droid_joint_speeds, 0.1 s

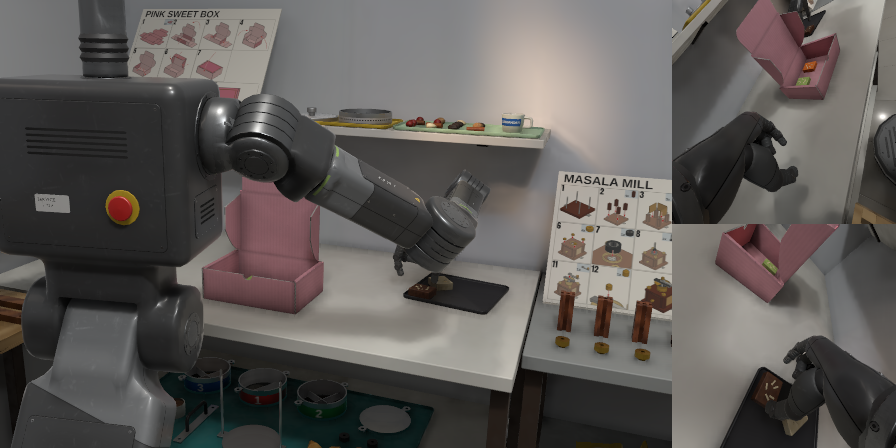R joints 36 50 -21 64 87 -80 -79, 494 -431 53, 9 -4 -100, 38 93 0, 44, tips 15 6 124, 15 86 125, 6 44 74, -10 40 66, -21 39 59. L joints 24 53 -20 123 71 -78 -11, 383 215 146, 0 0 -100, -60 80 0, 22, tips 15 -21 124, 15 -73 125, 6 -43 74, -10 -40 66, -21 -39 60. Torso joints 373. Base. Camera -905 -477 536, 95 15 -26, 16 -99 2

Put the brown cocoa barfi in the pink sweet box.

[0.01, -0.01, 0.00, -0.04, -0.01, 0.01, 0.00, 0.54, 0.000, 0.000, 0.000, 0.000, 0.000, 0.000, 0.000, 0.000, 0.000, 0.000, 0.000, 0.000, 0.000, 0.000, 0.000, 0.00, 0.00, 0.00, 0.00, 0.00, 0.00, 0.00, 0.77, 0.000, 0.000, 0.000, 0.000, 0.000, 0.000, 0.000, 0.000, 0.000, 0.000, 0.000, 0.000, 0.000, 0.000, 0.000, 0.000, 0.000, 0.000, 0.00]
